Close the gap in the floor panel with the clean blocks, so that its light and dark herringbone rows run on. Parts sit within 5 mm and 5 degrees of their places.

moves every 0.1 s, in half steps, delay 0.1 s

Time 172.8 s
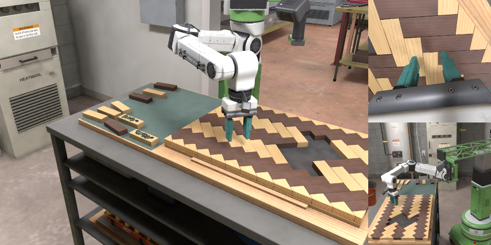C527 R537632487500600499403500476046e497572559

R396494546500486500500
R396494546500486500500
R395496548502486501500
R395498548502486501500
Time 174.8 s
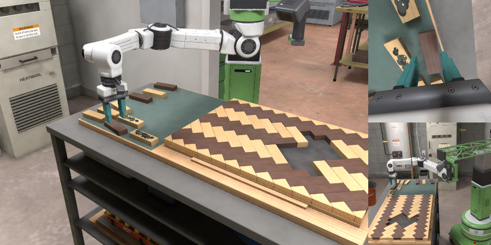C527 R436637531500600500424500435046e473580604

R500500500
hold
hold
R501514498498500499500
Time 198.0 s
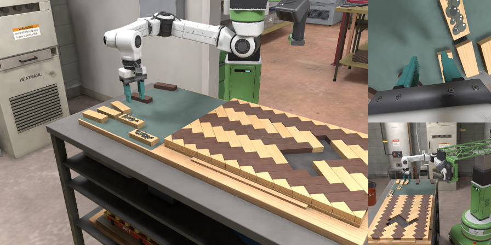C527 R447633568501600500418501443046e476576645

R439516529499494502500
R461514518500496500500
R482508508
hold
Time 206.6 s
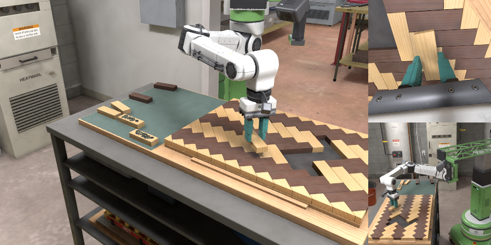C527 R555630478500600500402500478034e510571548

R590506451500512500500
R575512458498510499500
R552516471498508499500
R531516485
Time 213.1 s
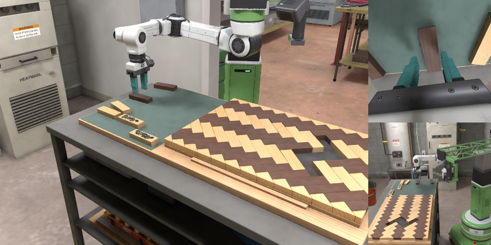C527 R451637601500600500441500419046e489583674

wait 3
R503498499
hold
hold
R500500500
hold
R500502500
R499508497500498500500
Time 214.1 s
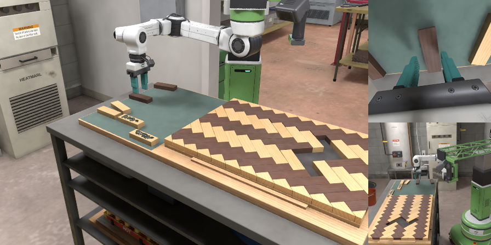C527 R451637600500600500441500419046e489583674

R499518493
R499524493
R500524496
R501518498
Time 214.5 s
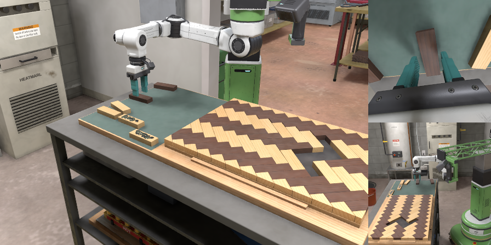C527 R451640599500600500442500419046e488585673

R500512500
hold
hold
R500500500501500503480
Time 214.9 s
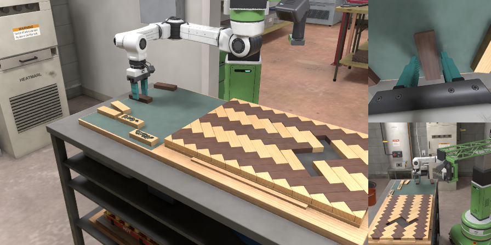C527 R451643599500600500442500419046e488586673

hold
R500500500500500500500
hold
hold
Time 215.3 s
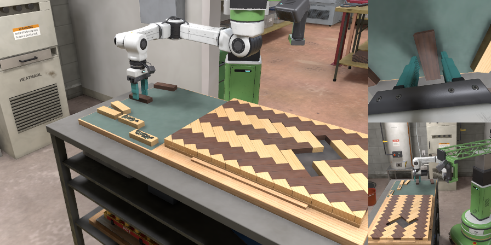C527 R451643599499600500442500419042e488586673

hold
hold
R500498500500500500491
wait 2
R504482497
R508464493
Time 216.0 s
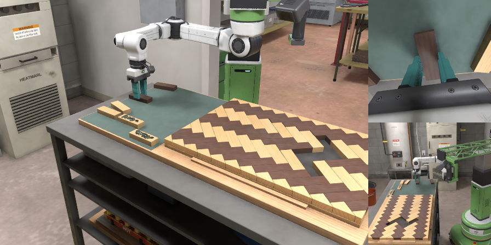C527 R451643599500600500442500419034e488586673

R521450482500496500500
R538448468500494500500
R558456452500492500500
R572468439500490500500
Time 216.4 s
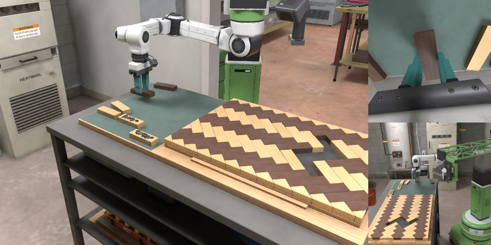C527 R455634595499600500444500417034e487581671

R583482429501488498500
R586490424501488498500
R590496421500486500500
R590496421498486499500
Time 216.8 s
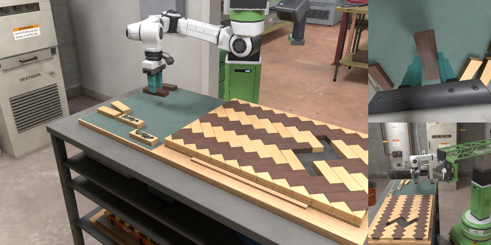C527 R471630582500600501450500413034e483577663

R589496423498488499500
R589496423498488499500
R589498423500486500500
R589498423500486500500
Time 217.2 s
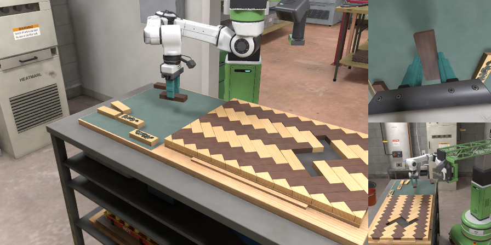C527 R490629565499600500459500409034e477575647

R589498423500486500500
R589498423498488499500
R590498421499488497500
R589498423501488498500
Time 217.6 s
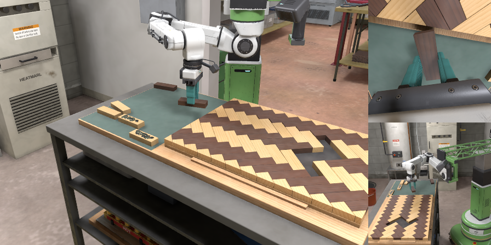C527 R509629549499600500468500405034e474572624

R589498423500486500500
R589500423498486499500
R589500423498488499500
R589500423500488500500
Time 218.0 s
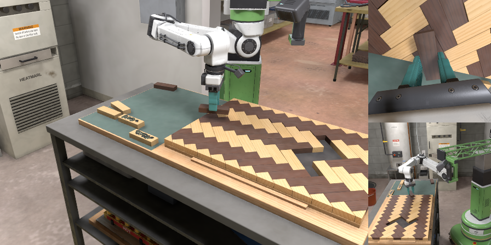C527 R528629533500600501477500403034e477570598

R589500423500486500500
R589502423498486499500
R589502423498486499500
R589502423497488501500
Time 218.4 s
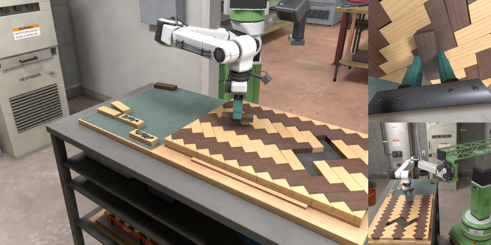C527 R546629517500600501486501401034e487570574

R589502423499488502500
R589500423498486499500
R589502423498486499500
R589502423498488499500
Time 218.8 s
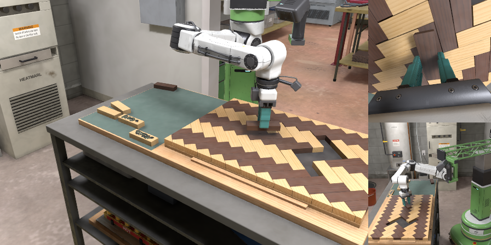C527 R565630501500600501496501400034e502571554

R589502423500488500500
R586504424500486500500
R577510432498488499500
R564512444498490499500
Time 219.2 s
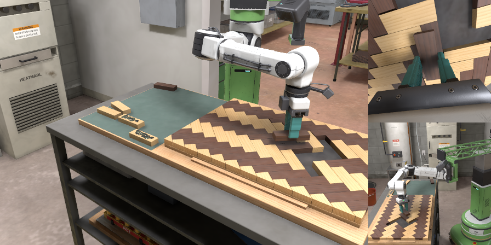C527 R584631486500600501505501400034e522573539

R542514459
R527516476498496499500
R510510490
hold
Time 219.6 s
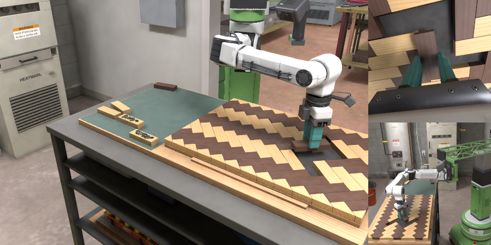C527 R594634477500600500510500400034e534576533

hold
hold
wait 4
R498504499
R498508499501500503500
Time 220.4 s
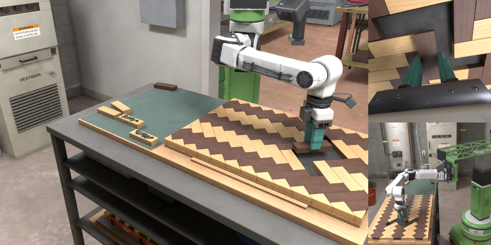C527 R595634476500600500510500401034e534576533

R498514499
R499516502500500500500
R496516503
R496512503
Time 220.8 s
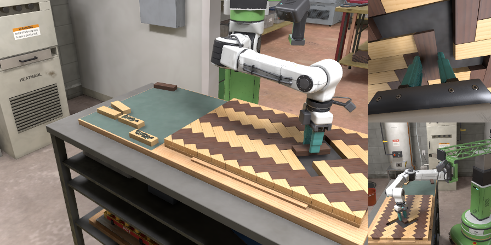C527 R594637476500600500510500401034e535578533

R496508503
R497504501500500500512
R499502502
hold
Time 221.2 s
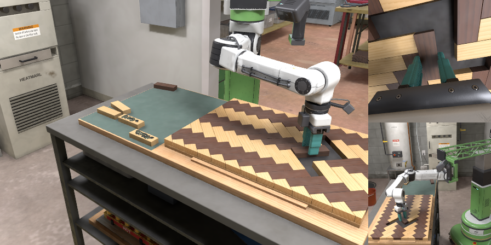C527 R594639476500600500510500401034e534579533

hold
hold
hold
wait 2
R490488506500502500500
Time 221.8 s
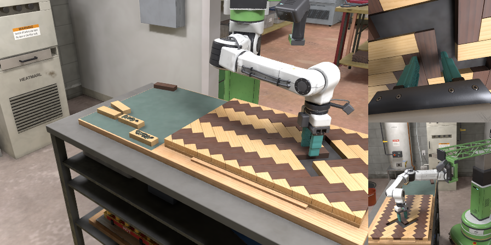C527 R594639477500600500510500401046e534579533

R479476514500504500500
R456474526500508500500
R435480540500512500500
R418486551500516500500
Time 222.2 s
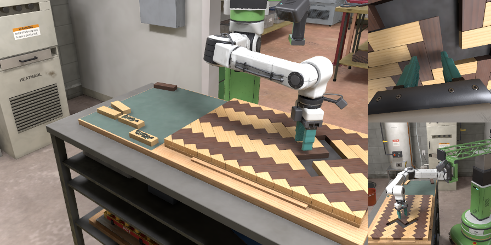C527 R587635480500600500506500400046e529576535

R411490556500516500500
R404492560502516501500
R404492560502518501500
R404492560500518500500
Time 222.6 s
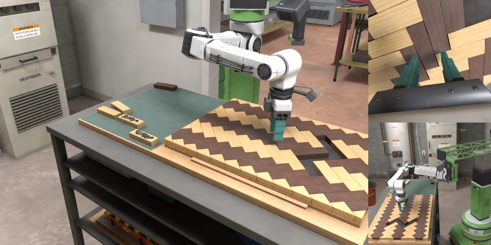C527 R566633493499600500493500400046e506573550

R404494560500518500500
R404494560503518499500
R405496558503518499500
R404496560500516500500
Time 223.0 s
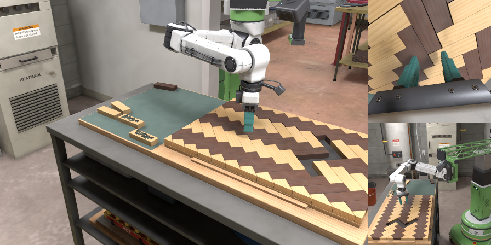C527 R548632504500600500481500402046e494571563

R404496560500516500500
R404496560502518501500
R404496560502518501500e457506593
R406496561500518500500
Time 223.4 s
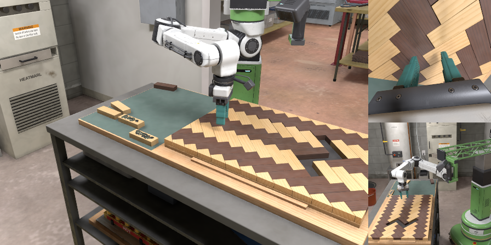C527 R528631516500600500469500405046e482571582

R406498561500518500500
R405500558502516501500
R405500558502516501500
R404500560500518500500
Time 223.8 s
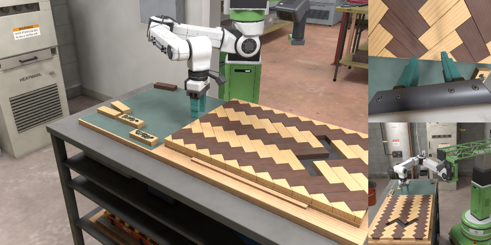C527 R508631528500600500458500409046e475572602

R404500560500518500500
R404502560500518500500
R405504558500518500500
R404504560500518500500
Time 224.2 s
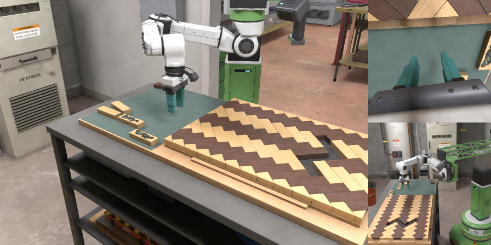C527 R488631541500600500446500416046e473573620

R404504560502516501500
R404504560502516501500
R405504558500518500500
R404504560499518502500
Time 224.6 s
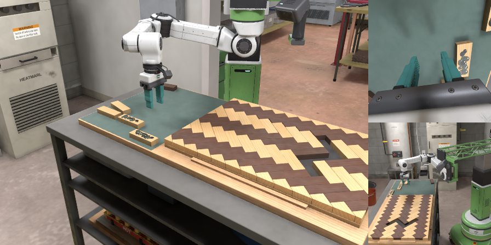C527 R468632553500600500436500423046e474575634

R404504560499518502500
R405506558502518501500
R408508557502516501500
R414510554500516500500
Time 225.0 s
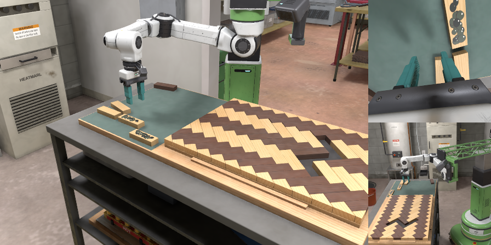C527 R448634565500600500427500432046e475577642

R424514548499514502500
R445516534499510502500
R465514522500506500500
R483508511
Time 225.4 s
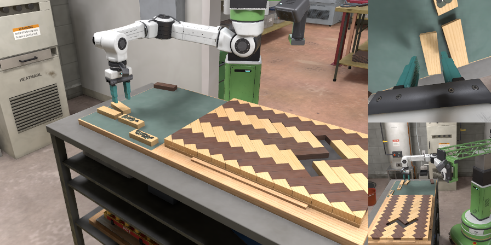C527 R434636574500600500421500438046e476579645

hold
R500500500501500503500
hold
hold
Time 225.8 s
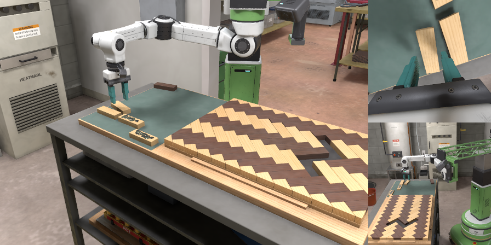C527 R433637575500600500421500439046e476580645

R501514498
R502528496
R502530496
R501520498
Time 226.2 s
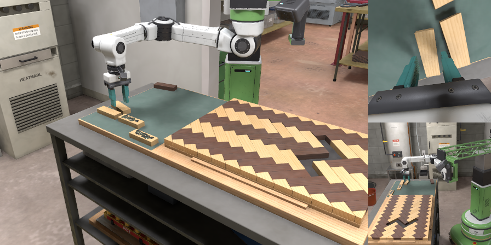C527 R433641574500600500421500439046e475581645

R500510500
hold
hold
R500500500500502500480
hold
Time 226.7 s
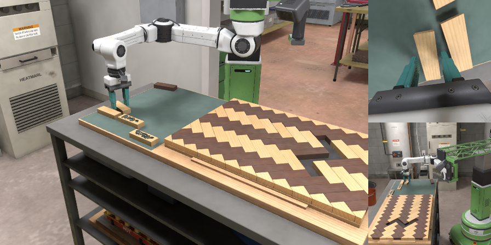C527 R433643574500600500421500439046e475583645

hold
hold
hold
hold
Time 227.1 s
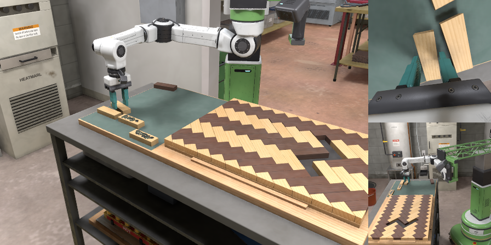C527 R433643574500600500420500440035e475583645

hold
R500500500500500500491
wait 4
R502500501
hold
hold
